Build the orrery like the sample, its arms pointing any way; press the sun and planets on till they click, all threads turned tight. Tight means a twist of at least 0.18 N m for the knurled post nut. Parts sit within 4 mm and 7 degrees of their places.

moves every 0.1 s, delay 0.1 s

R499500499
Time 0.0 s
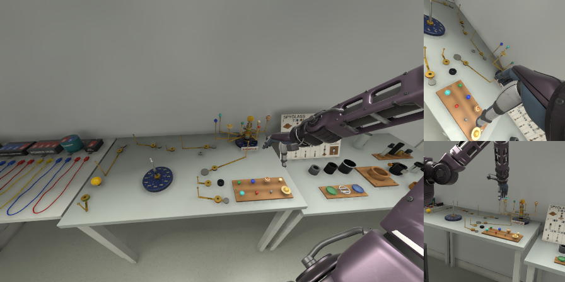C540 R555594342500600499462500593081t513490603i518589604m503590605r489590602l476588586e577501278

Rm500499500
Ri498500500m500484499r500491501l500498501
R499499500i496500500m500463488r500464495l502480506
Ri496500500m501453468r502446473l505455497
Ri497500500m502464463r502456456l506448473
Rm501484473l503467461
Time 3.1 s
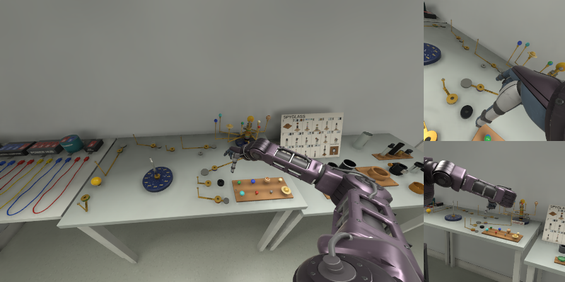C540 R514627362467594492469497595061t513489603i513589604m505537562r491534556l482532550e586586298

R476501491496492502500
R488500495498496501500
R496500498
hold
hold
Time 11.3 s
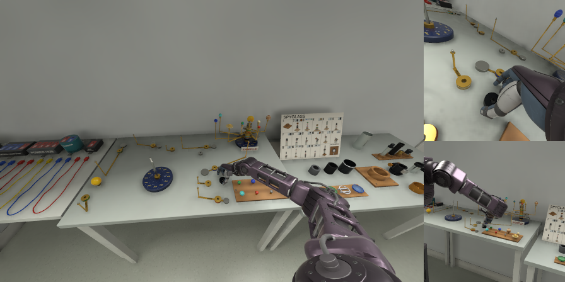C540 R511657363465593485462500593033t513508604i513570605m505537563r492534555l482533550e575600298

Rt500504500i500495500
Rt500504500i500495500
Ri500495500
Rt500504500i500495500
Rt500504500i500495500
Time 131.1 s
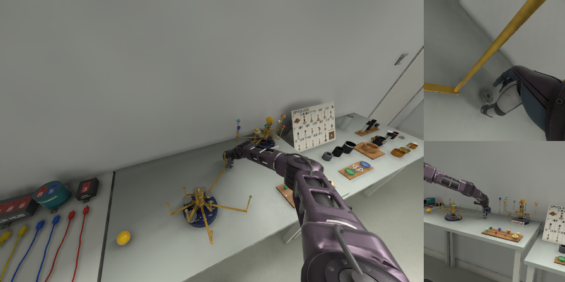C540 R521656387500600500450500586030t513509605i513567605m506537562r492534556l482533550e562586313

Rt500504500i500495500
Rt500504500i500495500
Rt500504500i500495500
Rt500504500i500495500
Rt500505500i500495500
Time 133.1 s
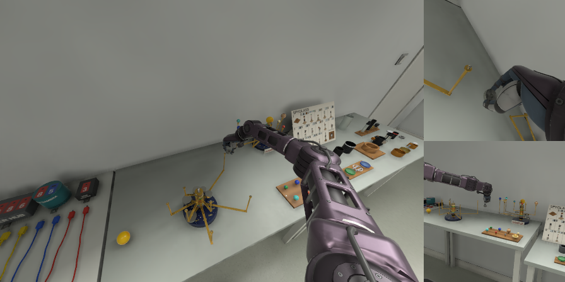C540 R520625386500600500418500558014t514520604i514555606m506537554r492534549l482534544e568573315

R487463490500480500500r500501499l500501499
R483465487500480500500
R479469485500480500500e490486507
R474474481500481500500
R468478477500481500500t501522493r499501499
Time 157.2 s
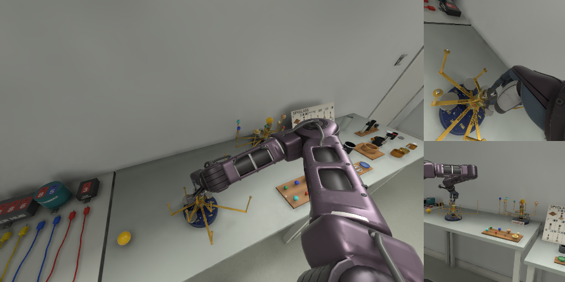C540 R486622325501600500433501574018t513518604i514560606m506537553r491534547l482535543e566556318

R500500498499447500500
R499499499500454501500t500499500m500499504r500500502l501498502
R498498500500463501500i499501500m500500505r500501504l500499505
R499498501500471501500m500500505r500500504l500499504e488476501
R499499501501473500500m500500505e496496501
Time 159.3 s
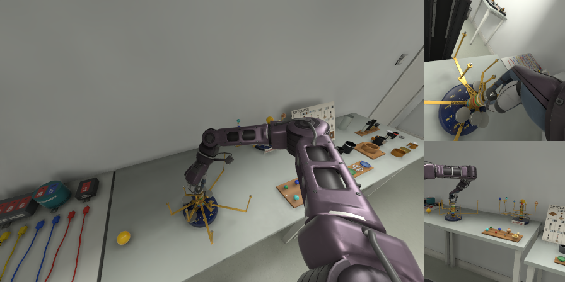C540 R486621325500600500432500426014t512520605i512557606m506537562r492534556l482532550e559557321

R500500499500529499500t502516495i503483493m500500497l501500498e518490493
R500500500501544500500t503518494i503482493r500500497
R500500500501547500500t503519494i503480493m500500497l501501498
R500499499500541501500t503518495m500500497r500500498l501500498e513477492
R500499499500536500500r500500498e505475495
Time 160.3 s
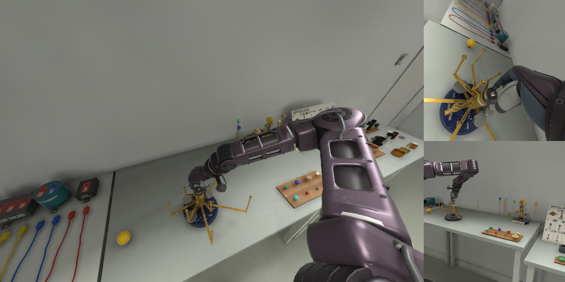C540 R486621325501600499405501530012t511522604i512556606m506537555r492533550l482533545e570551315

R500499499501553500500
R500499499501558500500m500501499r500501499l500501499
R500499499501550500500e465505515
R500499499501530500500
hold
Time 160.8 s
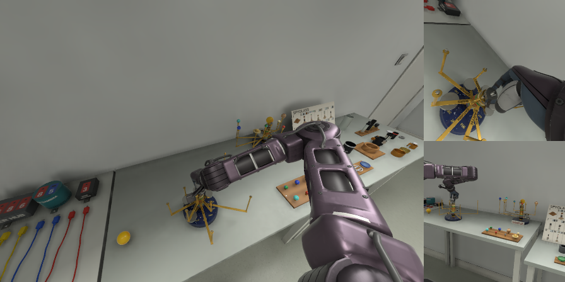C540 R486622325500600499457501590013t512522604i512556606m506538553r492534548l482535543e560558320

Rt503518495r500501499
hold
Rt502515496i503482495
R499499498501495500500t500507499i501492499
R499500498501487500500t499499500i500501500r500499501
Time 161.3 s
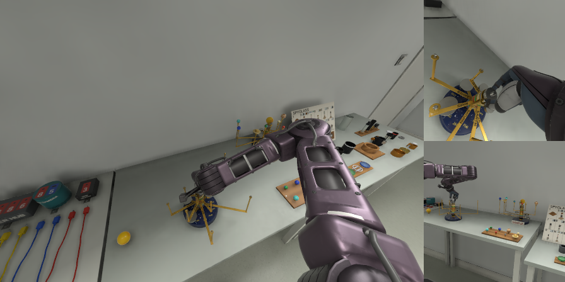C540 R486622325500600500461500592013t512521604i512556606m506538553r492535547l482535543e560558320

R500500498500472500500t499497500i500503500
R500500499499457499500t499495499i500504499
R500500499499448499500t500494500i500506499m500499504r500500502l500499502e525480488
R499500499499447500500t501497500i501505499m500500505r500500503l500498504e510471493
R498499499500454501500i501503500m499500505l500499503
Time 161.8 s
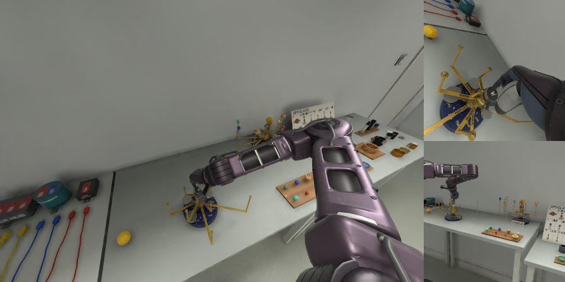C540 R486622325501600499415502553021t512516604i512563605m506537555r492534549l482534544e568551316

R498498500500463502500i501500500m499500505r500500505
R499498500500470501500i500499500l500500501e489477501
R499498501501473500500i500498500m500499504r500500504l500500501e497498501
R499499500501469500500l500500501e504527502
R500500498500461500500l500500501e506541503
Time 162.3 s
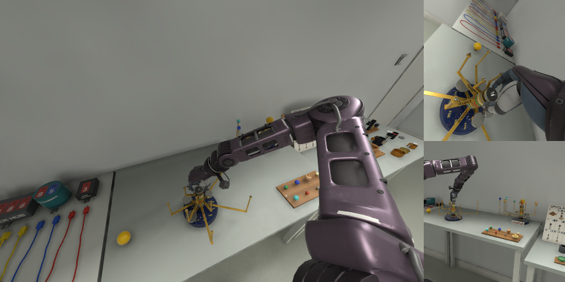C540 R486621326501600501400501498022t513516604i513563605m505537562r492534555l482533547e566546317

R500500498499454500500l500500501
R499499498499449500500l501499503
R498499498499450501500
R498499498500467501500
R499500498500486501500
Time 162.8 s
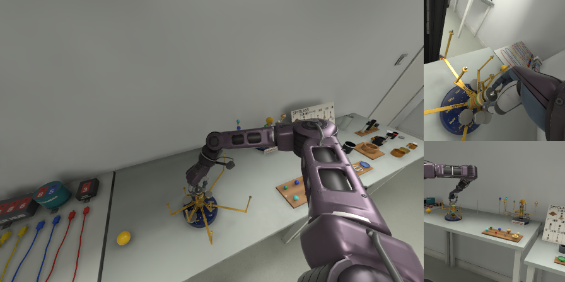C540 R486622325500600499429500429021t513516604i513563605m505536562r492534556l482532550e559559321

hold
hold
Rt500501500
Rt500505500i500496500
hold
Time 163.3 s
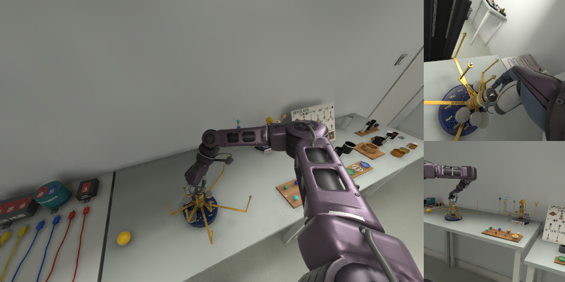C540 R486622325500600499434499425020t513517604i513562605m505536562r492534556l482532550e558559321

R500499499501501499500t500504500i500496500
R500499499501502499500t500499500i500496500
R500500499500506500500i500495500e505495499
R499500499500513500500t500504499i500496499
R500499499500529500500t501511498i501491498m500500498r499500498l500501499
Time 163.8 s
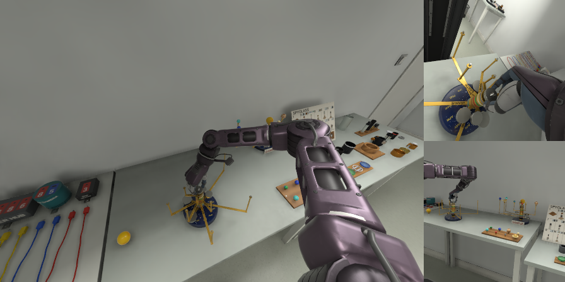C540 R486622325500600500428500431016t513518604i513557606m505536562r492534556l482532550e560557320

R500500499500544500500m500500497l500500498
R500499499500546500500i501492498r500500497l501500498e522483490
R500499499501541500500t502510498i501489497m500500497l501500498
R500500499501537500500t503513497i502486496m500500497r500500498l501500498
R500500498500535500500t503514496i502484495r500500498l500500498e511495494
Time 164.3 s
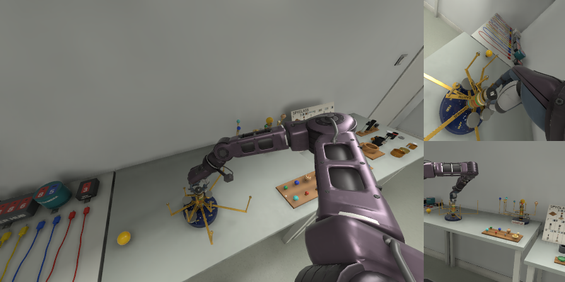C540 R487622325501600501400501493012t512522604i513557605m505536558r492534552l483533547e568550317

R500499498499536500500t503515496i502483495m500500497r500500498l500500498
R500500498500537500500t504516495i502483494r500500498l500500498
R499500498501543500500t504515496m500500497r500500498
R499499499501550500500r500500498l500501498
R499499499500556500500
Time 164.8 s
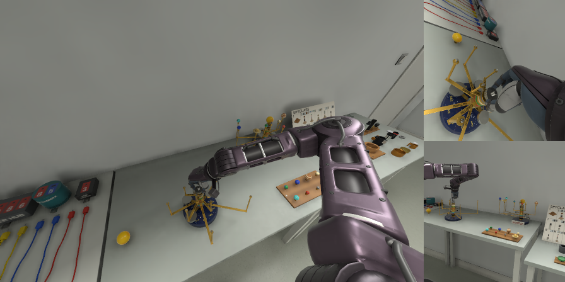C540 R486621325501600500418501557011t511522604i514557605m505536554r492534549l482533544e570556316

R499499499500557500500t505515496m500501499r500501498e467512515
R499499499501543500500e467500514
R499499499502522500500
hold
hold
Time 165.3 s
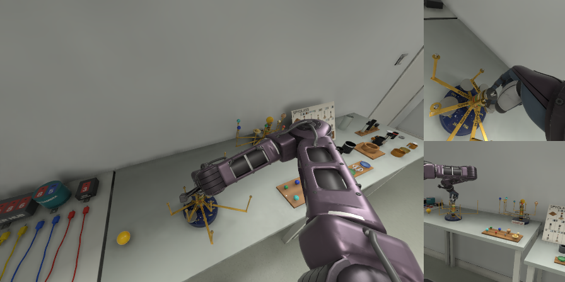C540 R486621325499600500461499592012t511522604i514556605m505537553r492535548l482534543e559558320

Rt505516495r499501499l500501500
R499499499500498499500t503511497i501489497
R499499499500492499500t500503500i500497500r501500500l500499500e506494499
R499499499500482500500t500499500i500502500r501499500l500499500
R499500498500466500500t500497500i501503500e525488490
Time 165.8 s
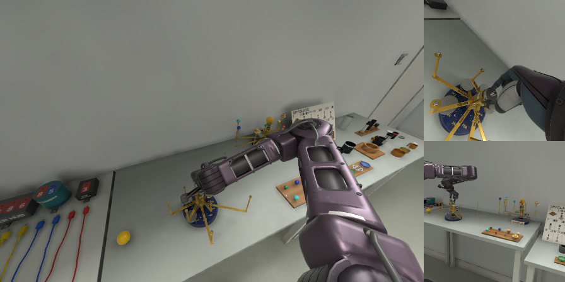C540 R486622325500600500451500587015t512520605i513557605m505537553r492535547l482534543e561558320

R500500498499453500500t500497500i501504500
R501500499499448499500i500502500
R500500499499449500500t500497500m500500501r500500501l500500501e507473494
R499499499500458501500t500498500i499501500m500499505r499499503
R498498500500467501500m500500505l500500503
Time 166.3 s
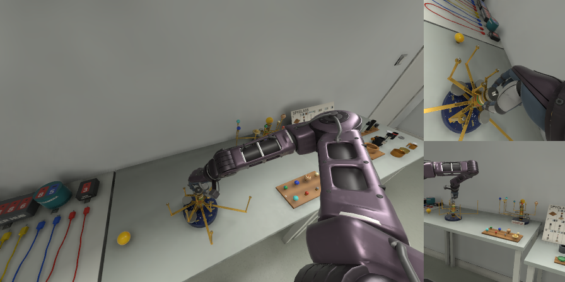C540 R486622325501600499404501526020t512516604i513561605m505537555r492534548l482533544e568547316

R499498501501472501500m500500505r500499503e492486501
R499499501501472500500t501500500m500500504r500501504e499510502
R499500499500466500500i500501500r500501503l500500501e507533502
R500500498499458500500m500500503r500501503l500500501
R500500498499451501500r500500502l500500501
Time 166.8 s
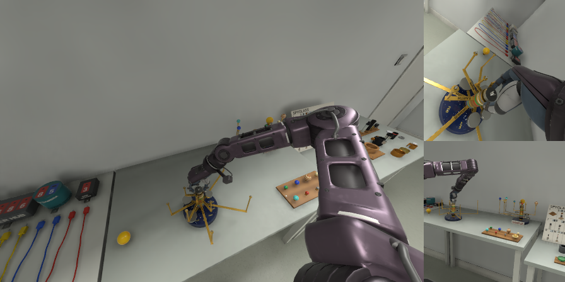C540 R486622326501600500404501472021t513516604i513562605m505537561r492534553l482533547e566552317

R499499498500447501500l500500501
R498499498500456501500r500500501l500500501
R498499498500476500500l501499503
R499499498500492500500
hold
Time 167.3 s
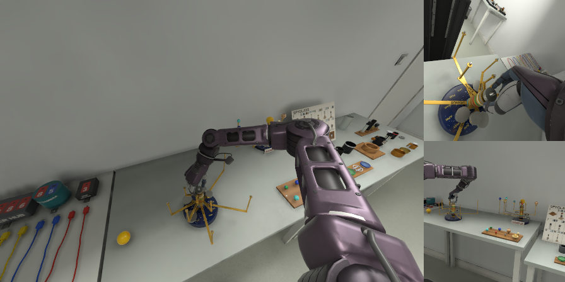C540 R486621325500600500434500425021t513516604i513562605m505537562r492534555l482533550e558558321

hold
Rt500505500i499496500
hold
R500500499500501500500t500505500i500496500e500496501
R500500499500502500500t500499500i500495500
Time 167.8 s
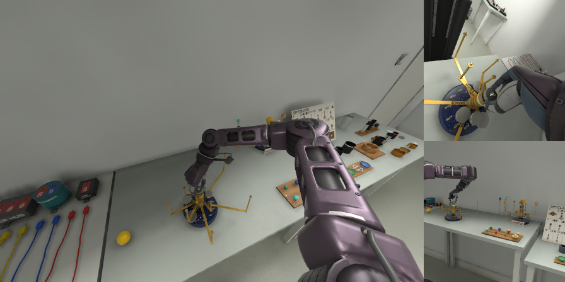C540 R486621325500600500433500425016t513519605i512559605m505537562r492534555l482532550e558558321

R499500499500506500500i500495500
R499500499500513499500t501506499i501494499
R500500499501529499500t502515497i502489497m500500497r500500498l500500498
R501500499501544500500t502521494i502484494e526486489
R500499499501546500500i502484495r500500497l501500498
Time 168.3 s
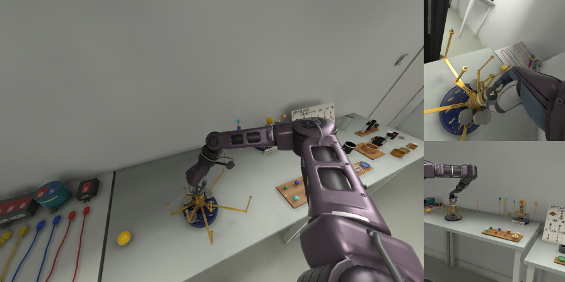C540 R487622325501600500411501454013t512521604i513557605m505537560r492534554l482532549e564555318

R500499499500540500500i502483495m500500497l501500498
R499499499500536500500t504516496r500500498
R499499498500534500500t504514497i502485496m500500497r500500498l500500498e510492495
R499499498500534500500t503509498i501490497m500500497r500500498l500500498
R500500498500535501500i501491498r500500498
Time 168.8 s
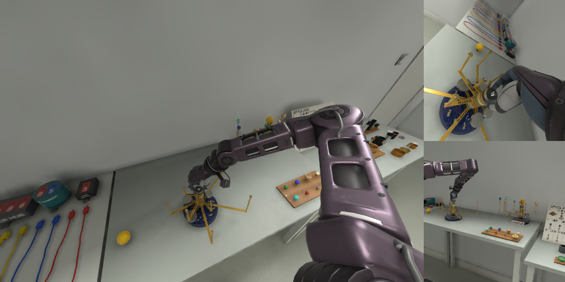C540 R487622325501600500401501514013t511521604i513557605m505537556r492534551l483533546e569549316

R500500498500539500500t504512497i501489497m500500498r499500498l500501498
R500499499500547500500t504513497i502487497m500500498r499500498
R499499501501554500500t504514496i502484495r500501498
R499499500501557500500t503515496i502482495m500501498l500501499e471514514
R499499500501549500500t503516495i502482494r500501499e464502516
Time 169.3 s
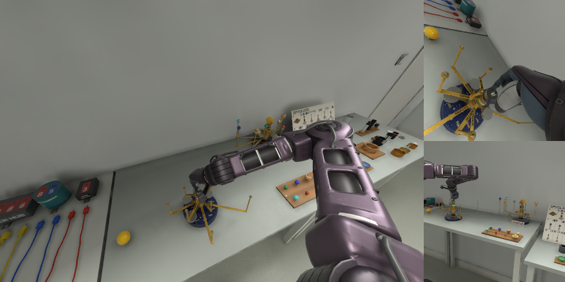C540 R486622325500600499440501580012t513523604i513557605m505537553r492535548l482534544e565558318

R500499500501529500500
Rr499501499l500501499
Rt502515496i502486496
Rt502509498i502491498r500501499
R500499499500499499500t501506499i501494499
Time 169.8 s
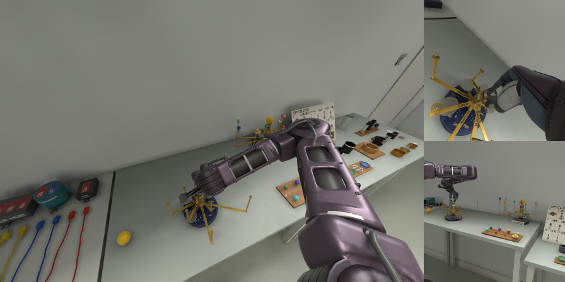C540 R486622325499600500462500592013t513522604i512557605m505538552r491536547l482535543e559558321

R500499499500494499500t500502500i500498500
R500499499500486499500t500499500i499500500
R500500499500471500500t500498500i500502500r500499500
R500500499500456500500t499496499i500504499
R500500498500448500500e524482488
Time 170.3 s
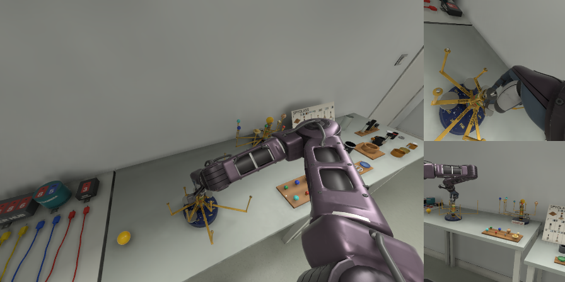C540 R487622325501600499431501573018t514519604i512560605m505538552r492535547l482535542e567556318

R499500498500448500500
R498499499499455501500t500499500i500501500m500499504r500499503l500499501e496467498
R498499500499465501500m500498506l500498504e487464501
R499498501500472501500m500499507r500499506l500499503
R499499501501475500500t499499501m500500505l501499505e494494502
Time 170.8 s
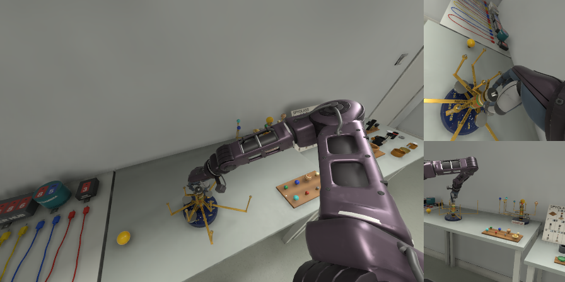C540 R487622325500600499401501511020t513517604i512562605m505536558r492534550l482533545e565541316

R499499500501472500500m500500504e508524501
R500500498500464500500r500500502l501499503
R501500498499456500500r500500502
R499499498499449501500l500500501
R498499498499447501500l500500501
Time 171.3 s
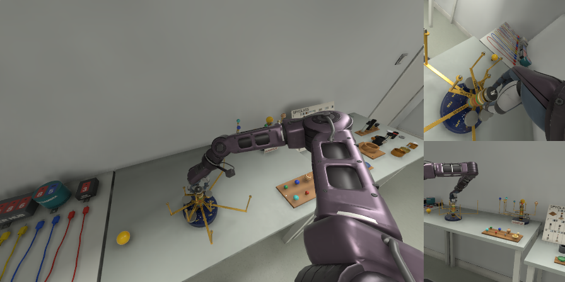C540 R486621325501600500413501451021t512516605i512562605m505536562r492534555l482532549e563554319

R498499498500462501500
R499499498
hold
hold
R500500499500500500500
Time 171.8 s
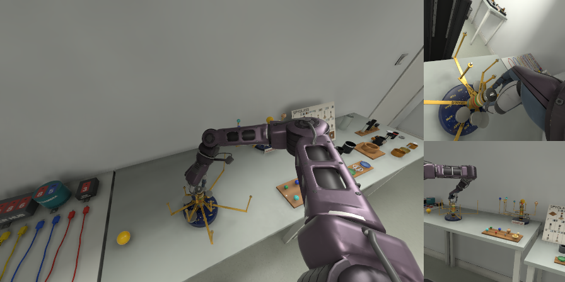C540 R486621325500600500434500425021t512516605i512562605m505536562r492534555l482532550e558557321

R499500499
hold
Rt500506500i500496501
hold
Rt500506499i500495500
R499500499500501500500t500501500i500493500
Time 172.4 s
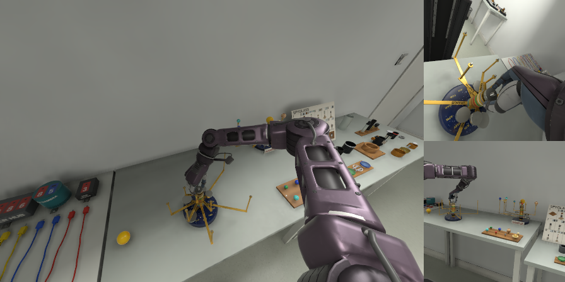C540 R486621325500600500434500425016t512520605i512559606m505536562r492534555l482532550e558557321

R499499499500504500500i500493500
R499499499500508500500t501504499i501496499
R500500499501519499500t501512497i502490497m500500499r500500499l500501499e513493495
R500500500501536499500t502519494i503484494m500500497r500500497l500500498
R500500499500545500500t502520494i502483494l501500498e523482490
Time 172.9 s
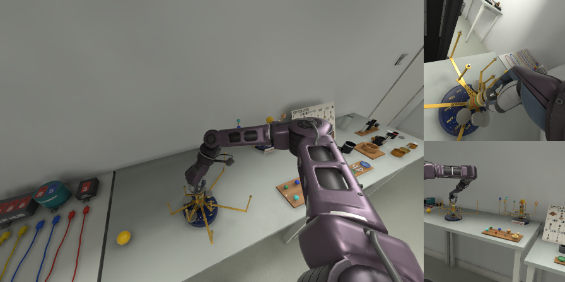C540 R486621325501600500421501438013t512521604i513557606m506536561r492534555l482533549e562555319

R500499499500544501500i502482494m500500497l501500498
R500499499500538500500m500500497r500500498l501500498
R500500499500534500500i503481494r500500498l500500498e506482495
R500500498500533500500m500500497r500500498l500500498e506494496
R500499498500533500500
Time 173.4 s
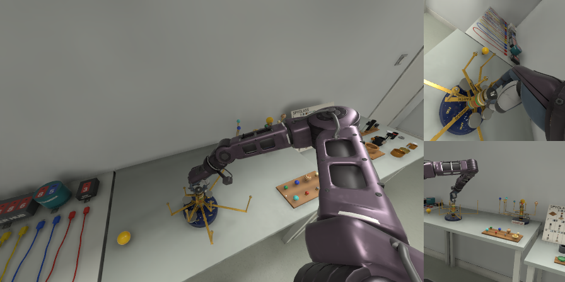C540 R487622325500600500400500500012t512522604i512557605m506536557r492534551l483533546e568547316

R499499499500533500500m500500497r500500498l500500498
R499500499500537500500
R500500499500547500500
R500499500501555500500t504518495m500501499r500501499l500501499
R499499500501558500500e468513515
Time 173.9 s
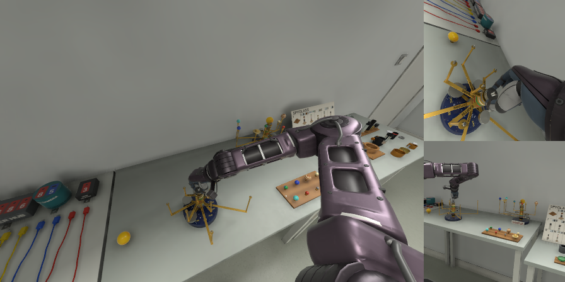C540 R486622325500600499421501561012t511522604i512557605m506536553r492533549l482533544e568557317

R499499499501547500500e465502515
R499499499501526500500
Rm500501500r499501499l500501499
R500499499
hold
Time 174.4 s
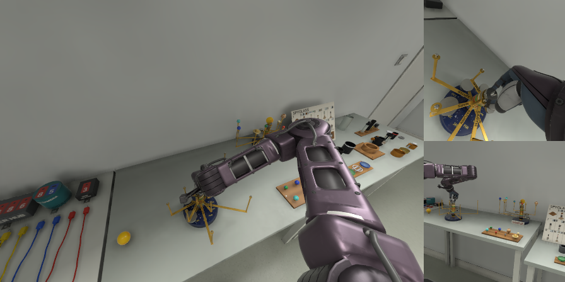C540 R486622325499600500461500592013t512522604i512557605m506538553r492535548l482534543e559558320

R500499499500499499500t502514497i502486496
R500499499500494499500t501505499i501495499
R500500499500485499500t500499500i500501500
R499500499500469500500t499497500i500503500
R499500499500455500500t499495500i500505500
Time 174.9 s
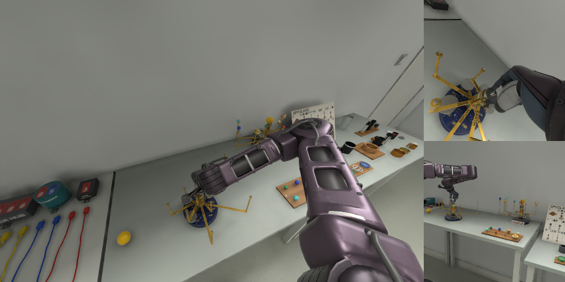C540 R486622325500600500449500586015t513520605i512558606m506538553r491535547l482535543e563557319

R500500498499447500500t499495500i500505500m500499504r500499504l500499501e521477489
R500500498499446500500t500497500m500498506r500499503l500498505
R499498499500455501500i500501500m500498506r500499506l500499504
R498498501500466501500m500500505
R499499501500473500500m500500504r500500504l500501503e486479502
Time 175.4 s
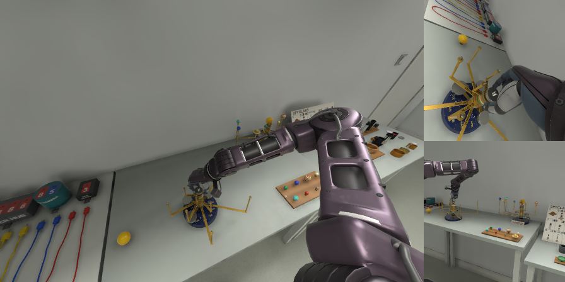C540 R486623325500600499403501523021t512516605i512563606m506536559r491534552l481533547e566544316

R499499501501475500500r500500502e497501501
R499500499501471500500e508529501
R500500498500462500500r500500501l501500501
R501499498499455500500
R499499498499449501500
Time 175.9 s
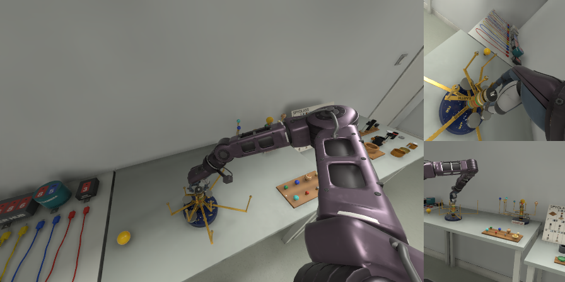C540 R486622325501600500404501471021t512516605i512563606m506536562r491534555l482534549e565553318

R498499498499450501500l500499500
R498499499500466501500
hold
Rl500500501
hold
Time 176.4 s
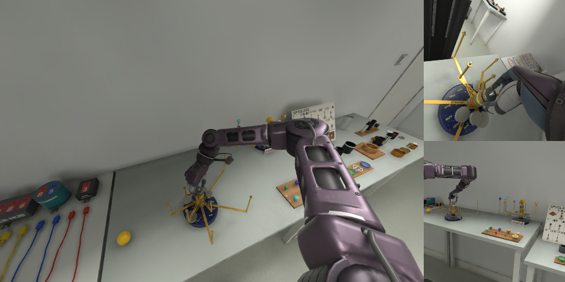C540 R486622325500600500434500425021t512516605i512563606m506536562r491534556l482533550e558558321

Rt500502500i500497500
Rt500505500i500493500
hold
Rt500505500i500493500
R500500498500501500500t501501500i501497500
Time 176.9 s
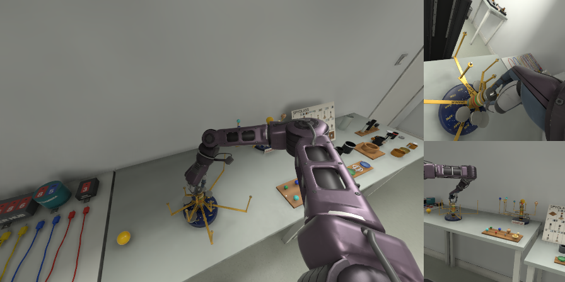C540 R486622325500600500434500425015t512519605i512558606m506536562r491534556l482533550e558558321

R500500498500504500500t501507498i502491497r500500499l501500499
R500500499500509500500t502514496i503485495m500500498r500500497l501500498
R500500499500523499500t502519495i503481494m500500497
R500500499500539499500l501500498
R500499499500546500500i502482494m500500497r500500498l500500498e525481489
